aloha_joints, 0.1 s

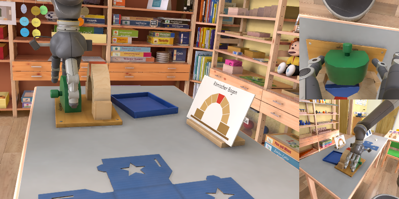R joints -3 18 20 122 -22 47 -88, 474 157 795, 1 0 -100, -26 97 0, 137, tips 0 -81 176, 30 122 159, 0 79 178, -30 124 157. Torso joints 597. Base. Camera 596 -748 1041, 12 95 -28, 99 -11 7
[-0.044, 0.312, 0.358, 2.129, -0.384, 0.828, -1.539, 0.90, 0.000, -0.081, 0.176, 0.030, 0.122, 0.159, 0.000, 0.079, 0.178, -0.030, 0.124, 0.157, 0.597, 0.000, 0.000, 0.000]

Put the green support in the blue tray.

[-0.035, 0.303, 0.364, 2.137, -0.377, 0.818, -1.557, 0.76, 0.000, -0.071, 0.176, 0.030, 0.125, 0.157, 0.000, 0.067, 0.178, -0.030, 0.124, 0.157, 0.597, 0.000, 0.000, 0.000]
